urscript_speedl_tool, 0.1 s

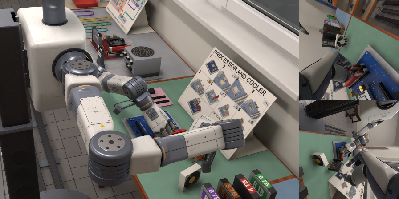R 241 769 921, 38 77 52, -80 0 60, 16, tips 15 25 124, 15 69 125, 7 43 74, -10 41 66, -21 39 59. L 133 944 1146, 47 85 25, -40 -4 91, 2, tips 16 -37 124, 22 -54 126, 4 -55 124, -13 -49 121, -28 -51 109. Camera 1008, 5 56 83, 100 -8 0

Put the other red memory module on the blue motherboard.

speedl(in_tool([0.000, 0.000, 0.000, 0.00, 0.00, 0.00]), a=5) # right
rq_move(211) # right
set_thumb([0.000, 0.000, 0.000]) # right
set_index([0.000, 0.000, 0.000]) # right
set_middle([0.000, 0.000, 0.000]) # right
set_ring([0.000, 0.000, 0.000]) # right
set_little([0.000, 0.000, 0.000]) # right
speedl(in_tool([0.010, -0.002, 0.019, 0.00, 0.00, 0.00]), a=5) # left
rq_move(255) # left
set_thumb([0.000, 0.000, 0.000]) # left
set_index([0.000, 0.000, 0.000]) # left
set_middle([0.000, 0.000, 0.000]) # left
set_ring([0.000, 0.000, 0.000]) # left
set_little([0.000, 0.000, 0.000]) # left
